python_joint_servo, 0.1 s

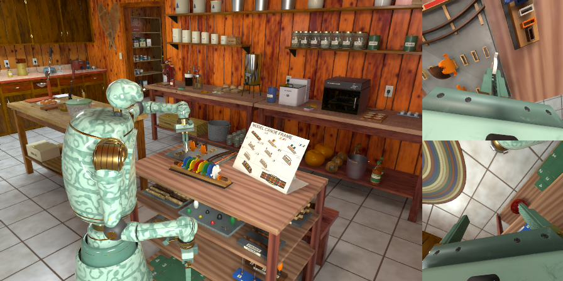R joints 6 -1 11 107 136 124 125, 372 -295 617, 0 0 -100, 0 100 0, 110. L joints 97 87 -84 111 -114 103 -88, 426 429 915, 4 -16 -99, -98 -18 -1, 6. Torso joints 240. Base. Camera 307 -1350 1569, 15 93 -34, 99 -15 0
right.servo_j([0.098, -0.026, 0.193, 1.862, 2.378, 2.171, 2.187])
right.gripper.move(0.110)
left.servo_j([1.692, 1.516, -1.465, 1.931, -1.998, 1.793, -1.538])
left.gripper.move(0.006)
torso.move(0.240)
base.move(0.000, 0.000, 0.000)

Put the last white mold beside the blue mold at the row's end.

right.servo_j([0.098, -0.028, 0.195, 1.858, 2.380, 2.165, 2.188])
left.servo_j([1.732, 1.461, -1.491, 1.989, -2.000, 1.840, -1.692])
left.gripper.move(0.000)
torso.move(0.241)
